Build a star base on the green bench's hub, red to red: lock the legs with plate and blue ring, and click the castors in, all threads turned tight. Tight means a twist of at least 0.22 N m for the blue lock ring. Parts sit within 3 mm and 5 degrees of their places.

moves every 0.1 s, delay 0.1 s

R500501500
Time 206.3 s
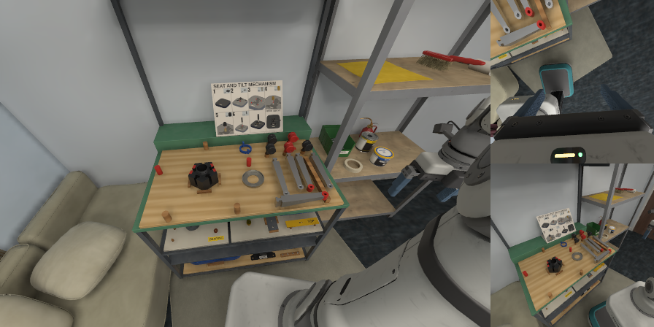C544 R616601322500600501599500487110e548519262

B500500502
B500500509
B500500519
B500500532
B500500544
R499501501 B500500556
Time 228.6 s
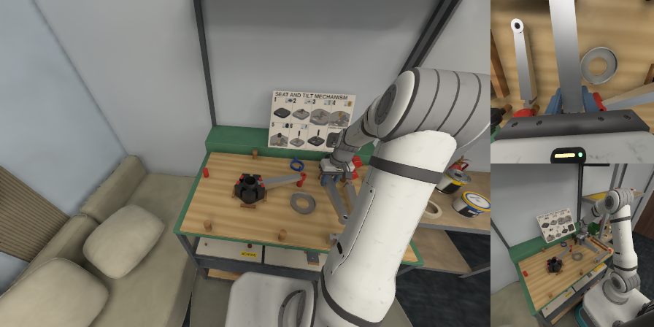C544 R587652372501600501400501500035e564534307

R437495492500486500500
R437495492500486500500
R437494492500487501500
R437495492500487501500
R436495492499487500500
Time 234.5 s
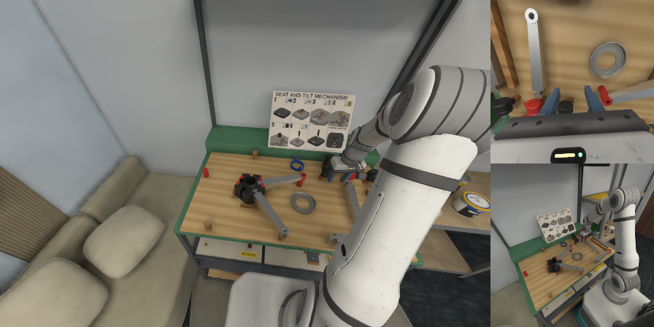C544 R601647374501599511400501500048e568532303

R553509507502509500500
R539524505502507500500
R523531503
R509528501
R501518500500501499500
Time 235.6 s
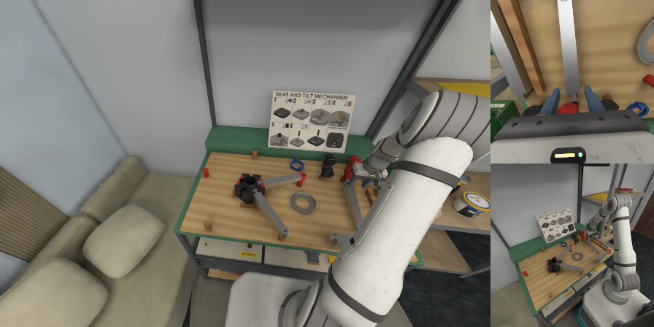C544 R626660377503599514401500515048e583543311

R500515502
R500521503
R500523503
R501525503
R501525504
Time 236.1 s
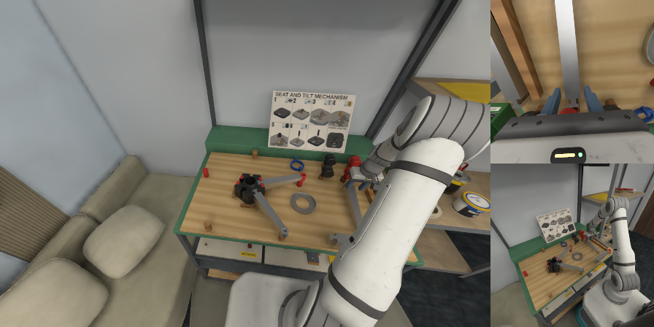C544 R626667379503599514401500515045e585547315

R500522503
R500516502
R500508501
R500503500
hold
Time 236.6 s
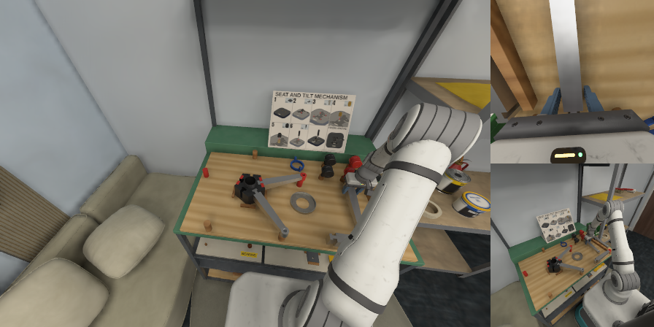C544 R626677380503599514401500515045e588552320

R500501500500500501500
hold
hold
R500501500500500500460
R500501500500500500460
R500501500500500500460
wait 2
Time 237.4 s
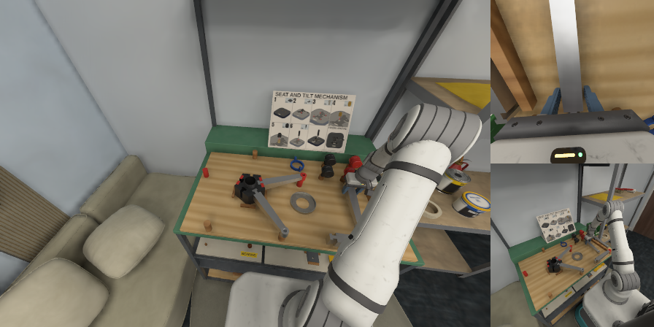C544 R626677380502599514401500515045e588552320

hold
R500501500500500500464
hold
R500499499
R500491499499500500500
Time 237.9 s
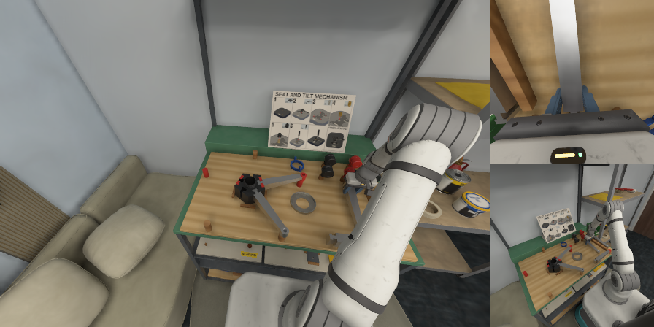C544 R626677380502599514401500515035e588552320

R500480499497500500500
R500467498494500501500
R497457498492497501500
R485456501492488501500
R471461505493477500500
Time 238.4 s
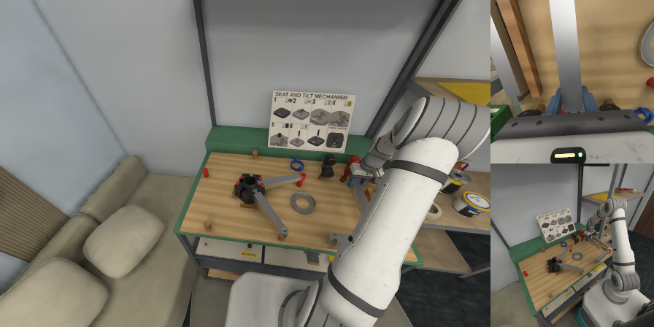C544 R625661379500600506401500511035e584547316

R459475509496468500500
R451488511498462500500
R448496512500459500500
R448497513500459500500
R448496512500459500500
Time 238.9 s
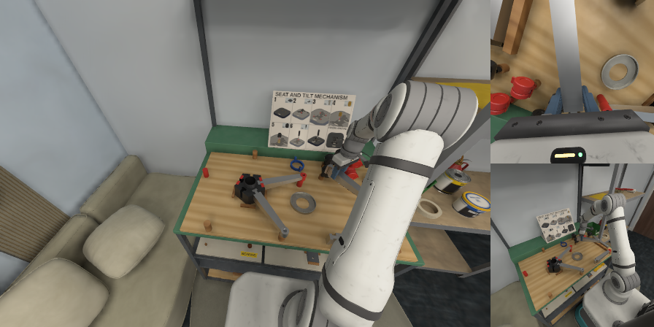C544 R601651385500600501415501448035e571540315

R447496512499459500500
R447496512499459500500
R448497512500459501500
R449497512500459501500
R448496512500459500500
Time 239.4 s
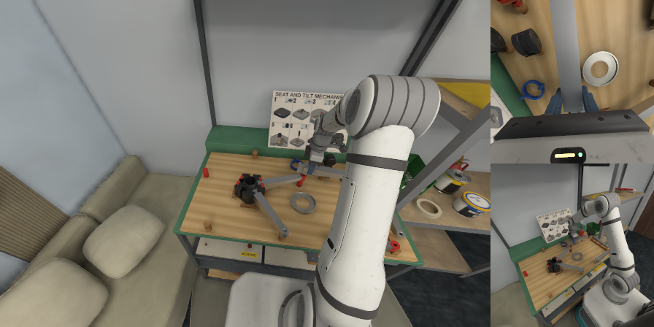C544 R572649391500600501476501403035e558538316

R448496512500459500500
R448496512500459500500
R448497513500459500500
R448497513500459500500
R448496513500459500500
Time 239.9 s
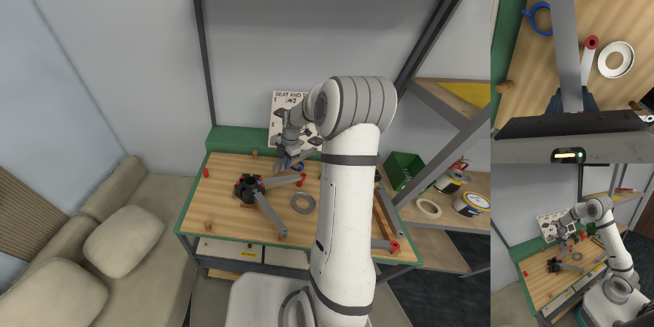C544 R544647398500600500552500414035e546539319

R448496512500459500500
R448497512501459500500
R451500512501461500500
R461509510500469500500
R473520507500479500500
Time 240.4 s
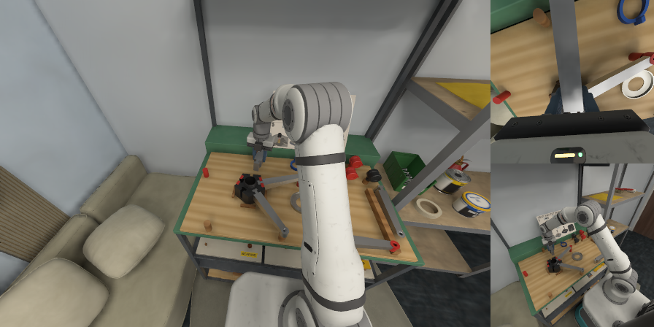C544 R516646405500600500596500473035e533544324

R487522503501489500500
R496517501501496500500
R500511500
R500509500
R500505500
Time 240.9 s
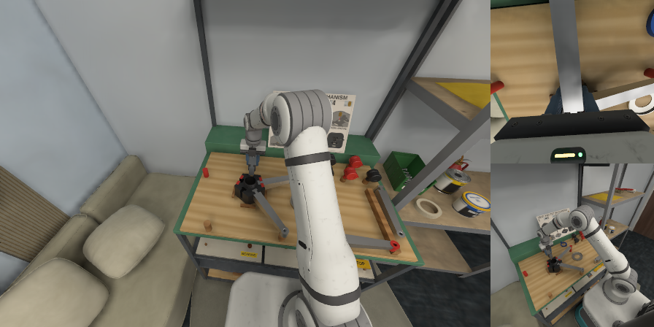C544 R511655406500600500599500487035e529549328

hold
hold
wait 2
R501503499501500500500
R501507498502501500500
R500509498
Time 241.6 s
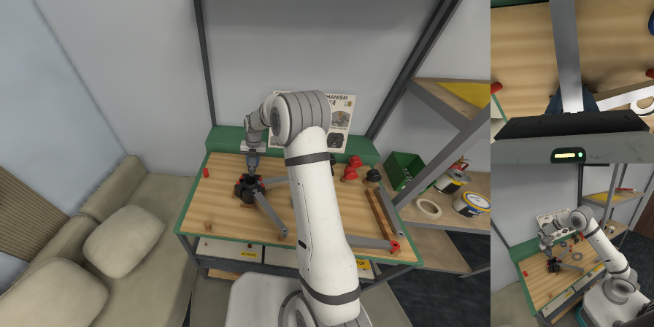C544 R511657406500600501599500487035e529549329

R500509500
R500513500
R500519500
R500521500
R500520500
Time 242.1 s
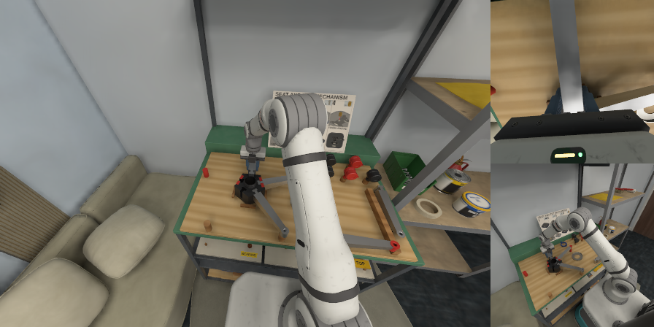C544 R511665405500600502599500486035e528552331

R500517500
R500512500
R500506500
hold
hold
hold
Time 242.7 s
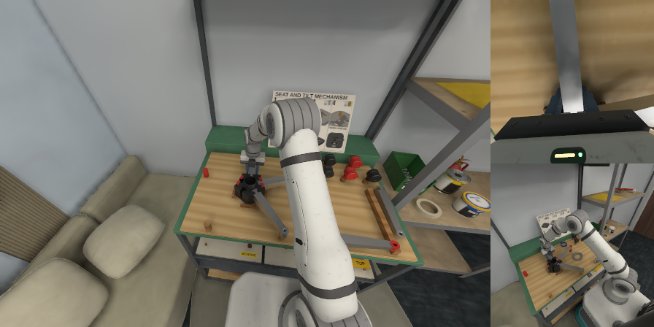C544 R511671406500600502599500486035e528555334

hold
R500502500500500500513
hold
hold
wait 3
R500496500
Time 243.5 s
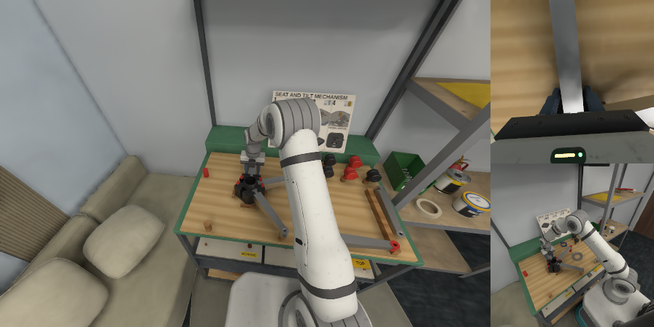C544 R511671406500600502599500486048e528555334

R500487500
R501474499
R501462499
R507458493500503500500
R518462482500510500500
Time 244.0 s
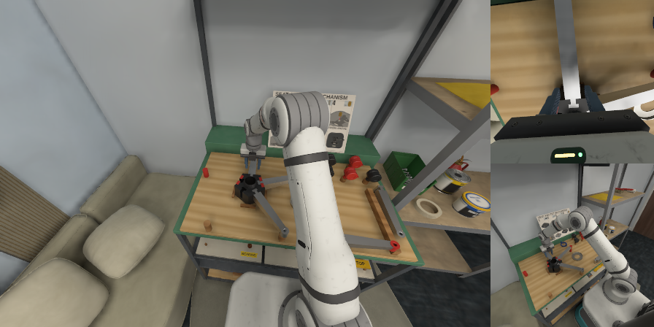C544 R511658405500600502599500486048e529550330

R529474470499516500500
R537487462499520500500
R541496459500522500500
R543499458500523500500
R543500457499523500500
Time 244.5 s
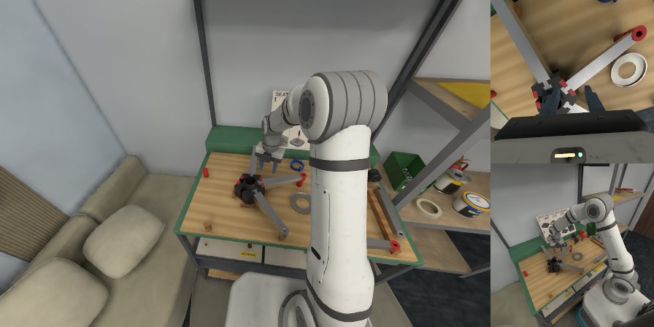C544 R530648387500600502589501454048e537536314

R543500457499523500500
R542500457499523500500
R542500457500523500500
R543500458500523500500
R543499458499523500500
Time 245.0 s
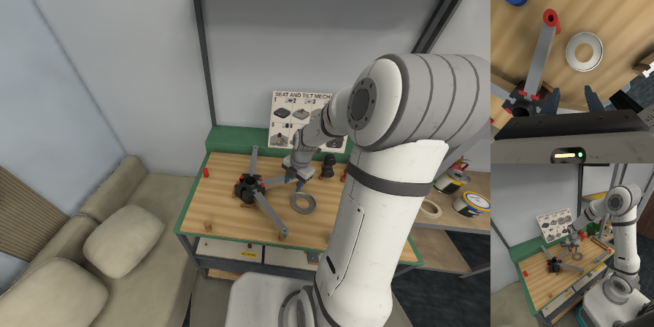C544 R553647364499600502561502421048e547527298

R543499458499523500500
R543500458499523499500
R543500458499523499500
R543500458499523499500
R543500458499523500500
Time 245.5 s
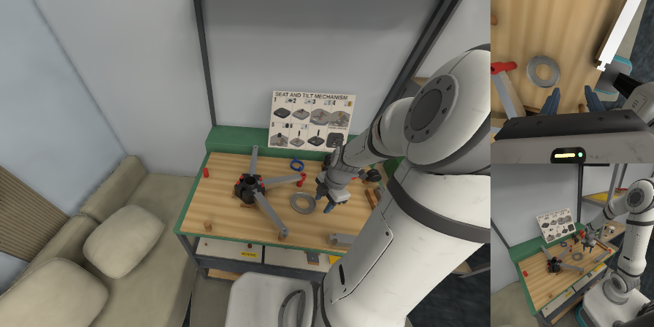C544 R576647342499600501521501402048e553522282

R543500458499523500500
R537508464499520499500
R527523474499514499500
R516531486500508499500
R508528494500504499500
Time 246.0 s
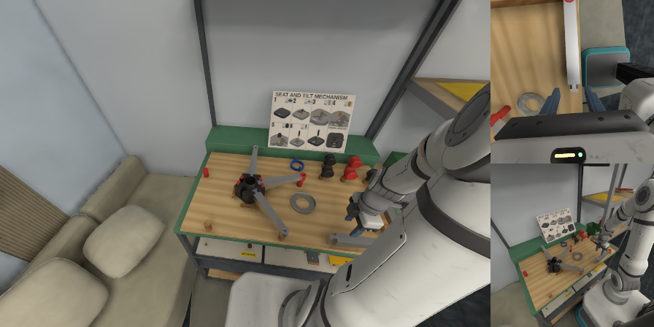C544 R595652323499600500487500401048e558522277

R502518498
R500509500
hold
hold
hold
hold
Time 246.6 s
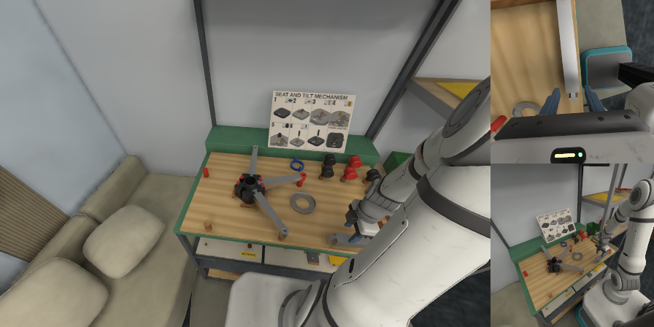C544 R596659322500600501485501401048e563524282

R500511501500500500497
R501522501500499500500
R501530501
R501531500
R500529500
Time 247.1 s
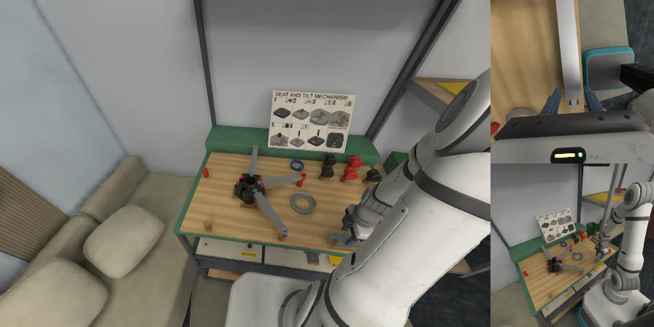C544 R596668323500600500485500401045e569527289

R500524500
R500514500
hold
hold
R500501500500500500460
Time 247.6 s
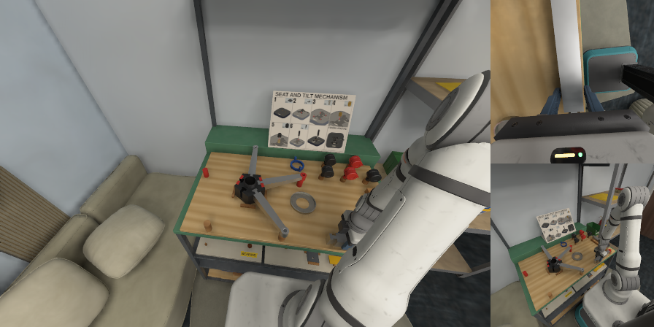C544 R596676323500600500485500401045e575532297

R500501500500500500460
R500501500500500500460
R500501500500500500463
hold
hold
R500499500
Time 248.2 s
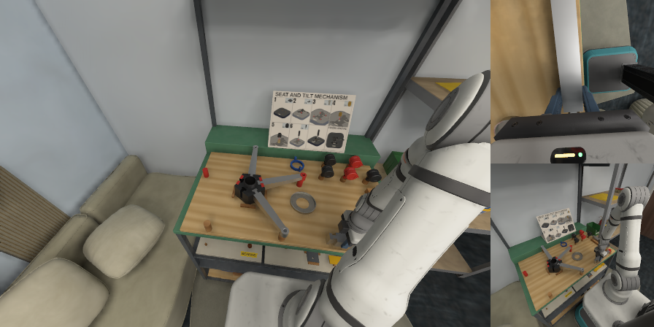C544 R596676323500600500485500401035e575532297

R500490500
R500479500
R499465500
R496454502500497499500
R484455511500487499500
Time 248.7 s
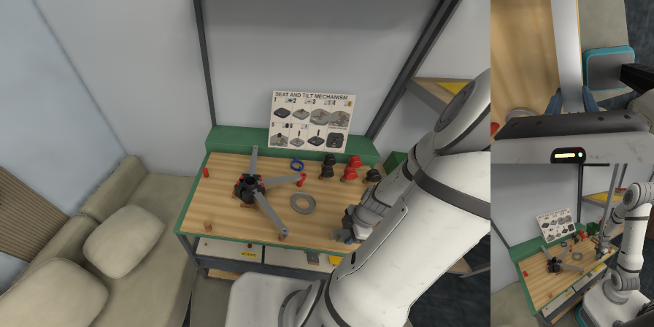C544 R596664323500600500486500401035e569527289

R469465520499476500500
R457480529499467500500
R450491534500462500500
R446497535500460501500
R446498535500459501500
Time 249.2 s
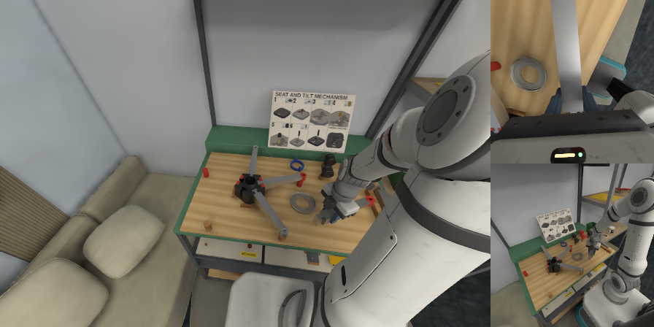C544 R575650336501600500539500408035e554522280

R446498536501459501500
R446498536501459501500
R446498536500459500500
R446498536500459500500
R446498536500459501500
